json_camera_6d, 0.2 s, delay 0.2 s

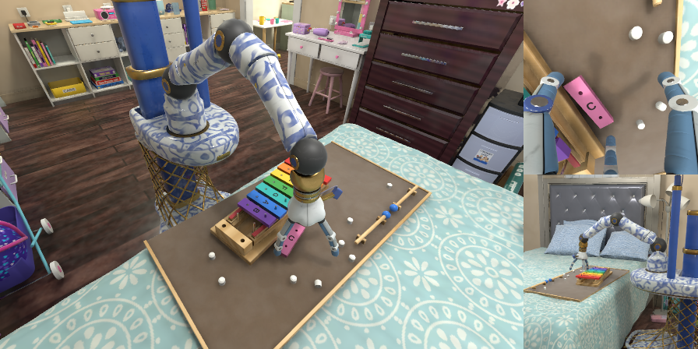R 112 165 653, 7 80 60, -6 60 -80, 142, tips 0 -81 147, 70 41 147, -70 40 147. Base. Camera 597, 1 -77 -64
{"arm": {"position": [0.112, 0.165, 0.653], "rotation": [0.996, -0.023, -0.092, -0.060, 0.600, -0.798], "gripper": 0.142, "thumb": [0.000, -0.081, 0.147], "index": [0.070, 0.041, 0.147], "middle": [-0.070, 0.040, 0.147]}, "base": [0.000, 0.000, 0.000]}

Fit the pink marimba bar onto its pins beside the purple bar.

{"arm": {"position": [0.112, 0.181, 0.668], "rotation": [0.996, -0.030, -0.086, -0.051, 0.595, -0.802], "gripper": 0.142, "thumb": [0.000, -0.081, 0.147], "index": [0.070, 0.040, 0.147], "middle": [-0.070, 0.040, 0.147]}, "base": [0.000, 0.000, 0.000]}
